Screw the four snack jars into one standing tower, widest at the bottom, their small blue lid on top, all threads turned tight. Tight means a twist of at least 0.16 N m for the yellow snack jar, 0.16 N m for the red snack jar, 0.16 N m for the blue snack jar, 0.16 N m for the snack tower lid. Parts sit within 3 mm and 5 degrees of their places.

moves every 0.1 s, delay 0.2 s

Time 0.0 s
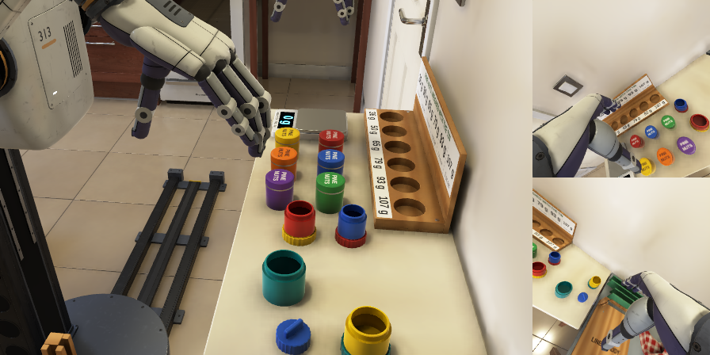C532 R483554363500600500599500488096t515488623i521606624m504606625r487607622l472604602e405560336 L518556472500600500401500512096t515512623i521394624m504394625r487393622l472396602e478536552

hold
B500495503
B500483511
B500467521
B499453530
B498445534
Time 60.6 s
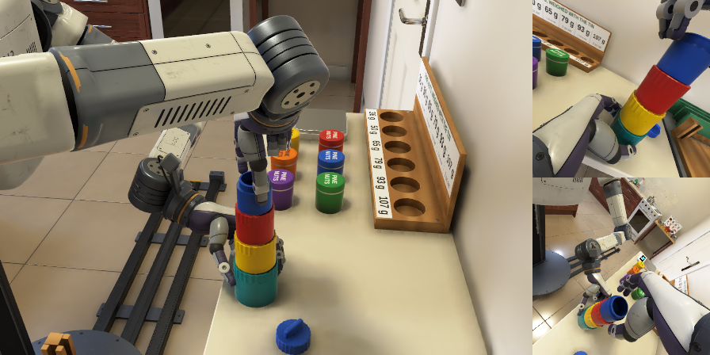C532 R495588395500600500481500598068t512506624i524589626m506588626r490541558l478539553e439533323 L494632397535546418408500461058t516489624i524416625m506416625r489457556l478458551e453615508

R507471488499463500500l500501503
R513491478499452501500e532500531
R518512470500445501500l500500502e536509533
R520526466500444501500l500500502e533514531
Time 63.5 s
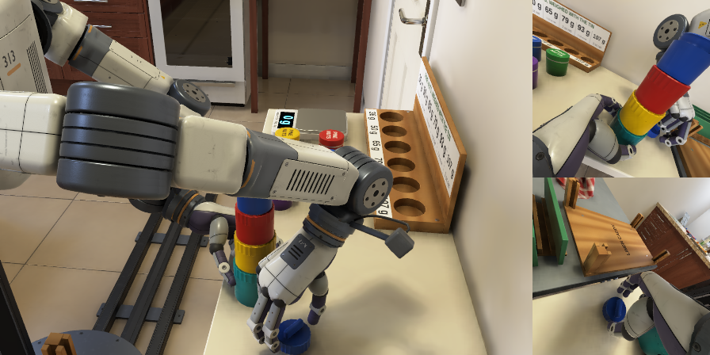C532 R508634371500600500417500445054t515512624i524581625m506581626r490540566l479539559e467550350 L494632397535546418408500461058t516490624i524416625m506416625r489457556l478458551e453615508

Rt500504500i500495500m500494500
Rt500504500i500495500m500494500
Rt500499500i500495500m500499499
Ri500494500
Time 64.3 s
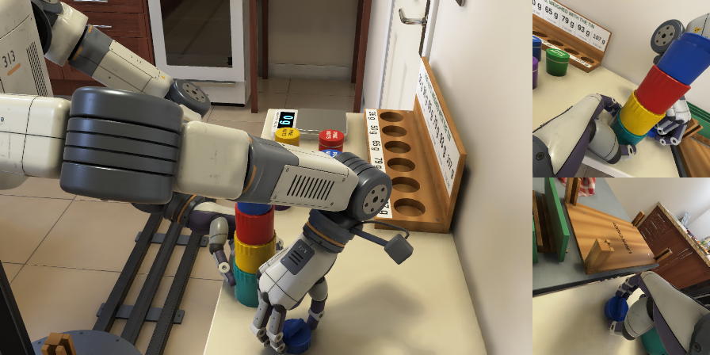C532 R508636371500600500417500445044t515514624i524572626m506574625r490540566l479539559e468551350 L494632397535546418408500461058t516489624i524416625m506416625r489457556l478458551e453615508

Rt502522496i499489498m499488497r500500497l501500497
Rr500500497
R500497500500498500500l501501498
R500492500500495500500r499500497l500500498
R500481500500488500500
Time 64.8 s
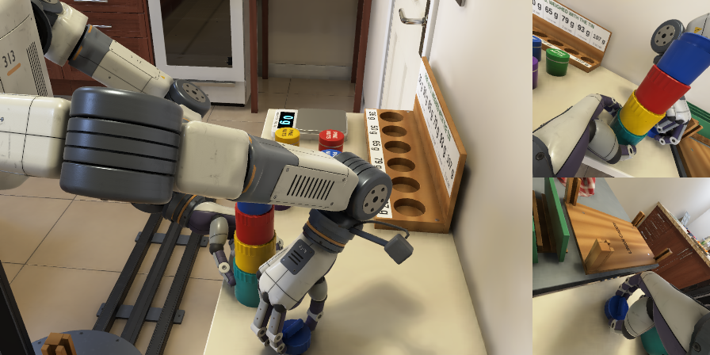C532 R508636371500600500417500445041t515517624i524572626m506573625r491540561l479539555e468551350 L494632397535546418408500461058t516489624i524416625m506416625r489457556l478458551e453615508

R500468500500480500500r500501497l500500498
R500457501500473500500
R499450502500468501500
R497445506500463501500t501522495r499501499l500501499
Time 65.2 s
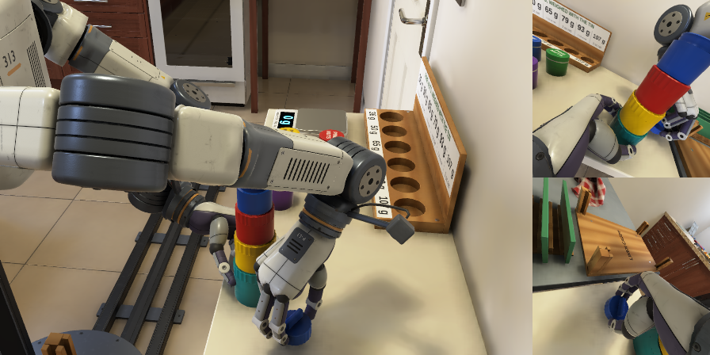C532 R508629371500600500426500433041t515517625i524572626m506572626r490540559l479539553e466547349 L494632397535546418408500461058t516490624i524416625m506416625r489457556l478458551e453615508

R494440511500458500500e478459491
R491438516500454500500e474458489
R490436518500453500500r500501499l500501499e471462487
R490439518500452500500e469469483
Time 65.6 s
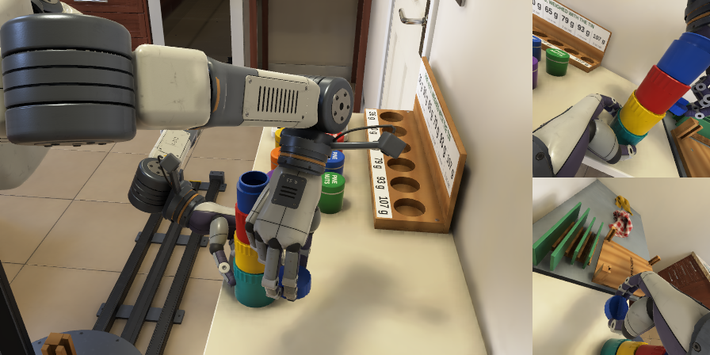C532 R508611373500600500459500409041t515517624i524572626m506572626r490541557l479540552e460533345 L494632397535546418408500461058t516490624i524416625m506416625r489457556l478458551e453615508

R490444518500450500500e467477480
R490455519500448501500e468486476
R490469520500446501500e471497473
R489484521500444500500e474508469
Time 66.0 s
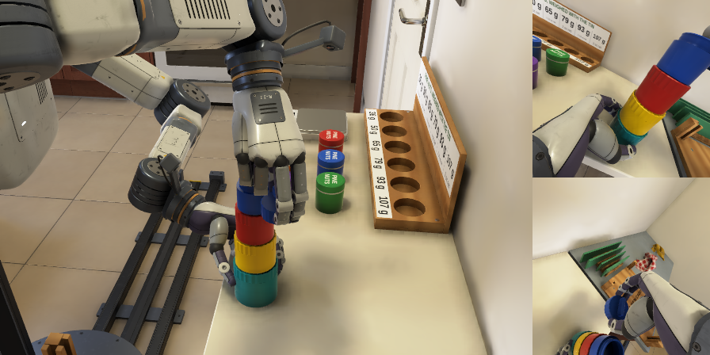C532 R503584381500600500531500405041t515517624i524572626m506573626r490542556l478541551e447520339 L494632397535545418408500461058t516489624i524416625m506416625r489457556l478458551e453615508

R489496521500444500500e477518467
R489504520500445500500e479524468
R490508518501447500500e481528470
R493509514501455500500e485526476
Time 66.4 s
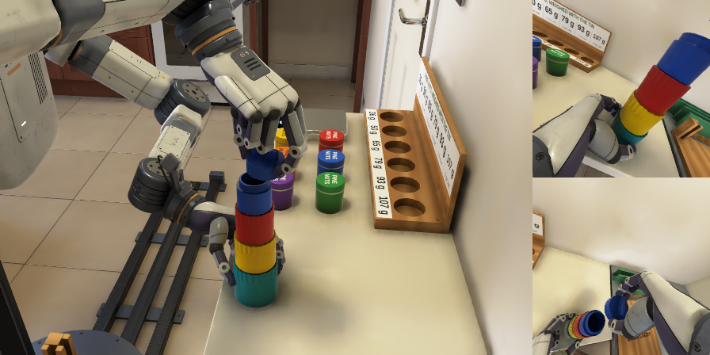C532 R499576388500600500582500443041t515517624i524572626m506573626r490542556l478541551e437521328 L494632397535546418408500461058t516489624i524416625m506416625r489457556l478458551e453615508

R496509508501467500500t500521496m501488496r500501500
R498507504500481500500
hold
hold
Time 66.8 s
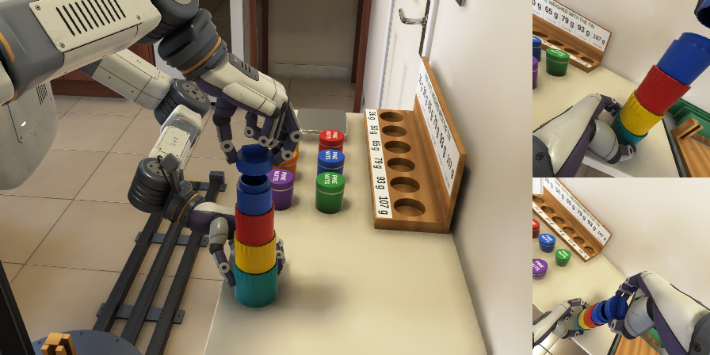C532 R496578394500600500599500511041t515517624i524572626m506573626r490543556l478541551e431531318 L494632397535546418408500461058t516489624i524416625m506416625r489457556l478458551e453616508

R501501500501500501500
hold
hold
hold
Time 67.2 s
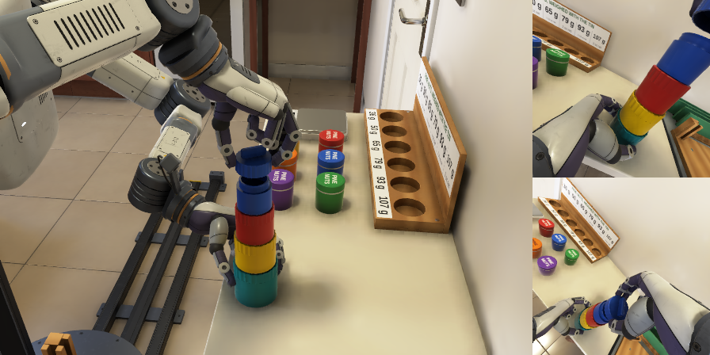C532 R496579395500600500598500518041t514517624i524572626m507573626r490543556l478541551e431532317 L494632397535546418408500461058t516489624i524416625m506416625r489457556l478458551e453615508

R499504501499500499500
R499508501497500497500
R499511501
R500510501
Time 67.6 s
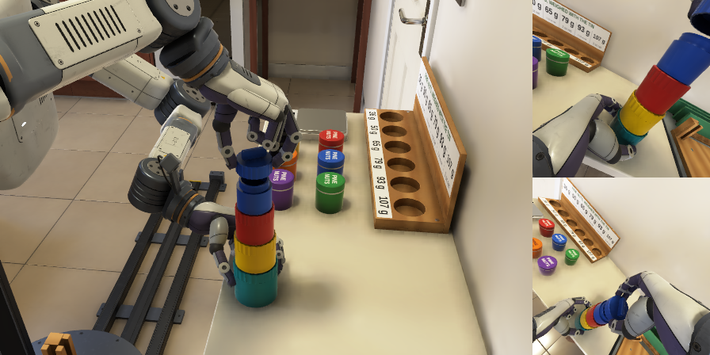C532 R496580395501600499598499518041t514517624i524572626m507573626r490543556l478541551e431532317 L494632397535546418408500461058t516489624i524416625m506416625r489457556l478458551e453616508

R500509500t502522496i498490498m499488496
R501508500500502500500
R501505500500511500500
R501502500500522500500e512485515
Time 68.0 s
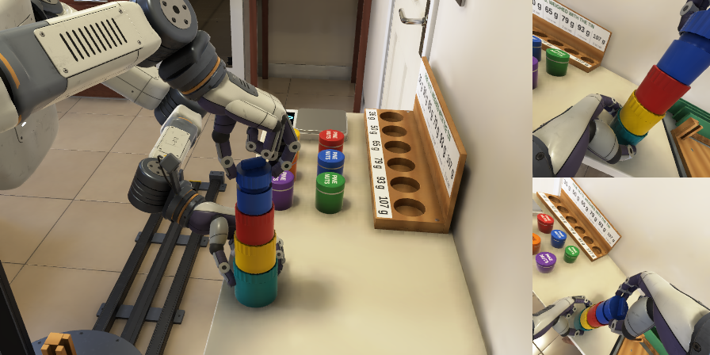C532 R496584395502600498598498518041t514517624i524572626m507573626r490543556l478541551e432533317 L494632397535546418408500461058t516490624i524416625m506416625r489457556l478458551e453616508

R501502499500539500500
R501502499500552500500
R501502499499560500500e535468551
R501502499499562500500
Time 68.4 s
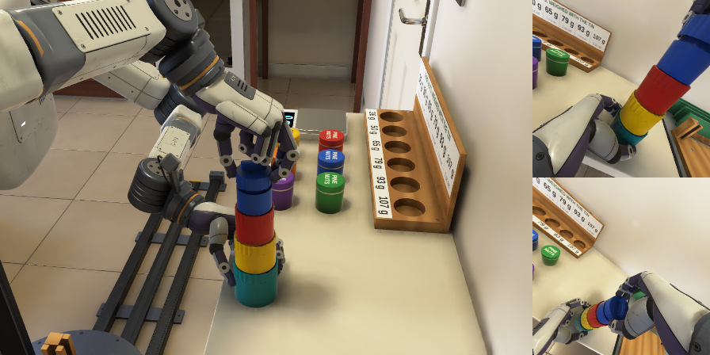C532 R496585395501600497598498481041t514517624i524572626m506572625r490543556l478541551e436529322 L494632397535546418408500461058t516489624i524416625m506416625r489457556l478458551e453615508

R500502498499563500500
R500502498499562501500e526487548
R500502498499561501500e519484547
R500502499499562500500e515488541
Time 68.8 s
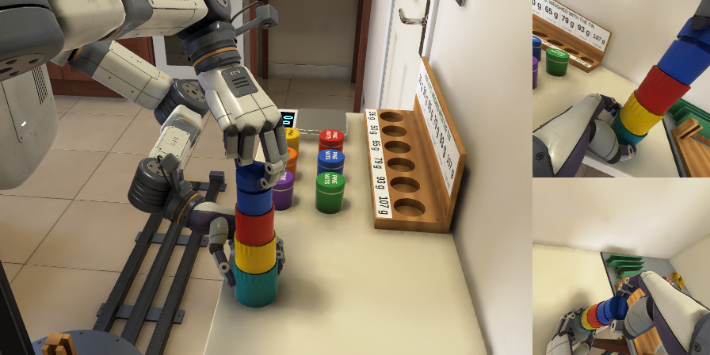C532 R496585395499600498553498415041t514516624i524572626m506572625r490543556l478541551e449519341 L494632397535545418408500461058t516489624i524416625m506416625r489457556l478458551e453616508

R499502499499562500500
R499502499500563500500
R499502499500562501500t503522496e511509511
R499502499500563501500
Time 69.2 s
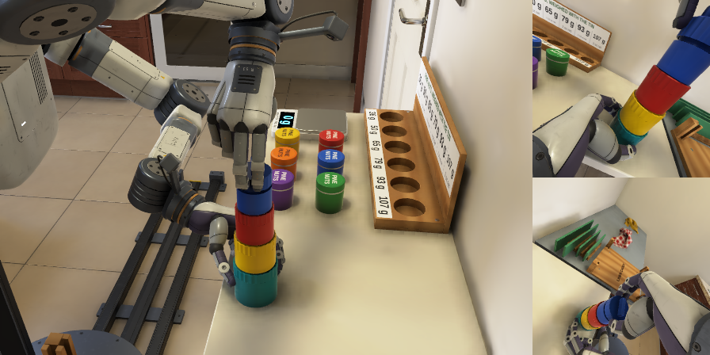C532 R495585394497600499474498403041t514516624i524572626m506572625r490543556l478541551e455515357 L494632397535545418408500461058t516489624i524416625m506416625r489457556l478458551e453615508

R499501500500563501500
R499501500500562500500
R499502500500562500500
R499502500500562500500e491512467
